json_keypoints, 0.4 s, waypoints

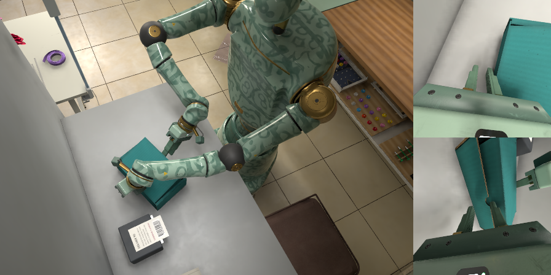R 498 34 68, 69 19 -70, 67 18 72, 36. L 687 81 58, 28 -26 -92, -95 -24 -22, 19. Base. Camera 688 478 1117, -30 -36 -88, -85 51 8
{"right": {"points": [415.2, 11.3, 152.1, 479.0, 28.8, 48.2, 516.8, 39.1, 88.2]}, "left": {"points": [653.2, 112.1, 168.4, 668.6, 76.0, 53.4, 705.6, 85.3, 62.0]}, "base": [0.0, 0.0, 0.000]}

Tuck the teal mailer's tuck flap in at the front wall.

{"right": {"points": [408.9, 9.1, 164.7, 472.3, 26.5, 60.5, 510.5, 36.8, 100.6]}, "left": {"points": [652.6, 111.6, 168.2, 667.4, 75.2, 53.1, 705.2, 84.8, 61.9]}, "base": [-0.1, 0.0, 0.000]}
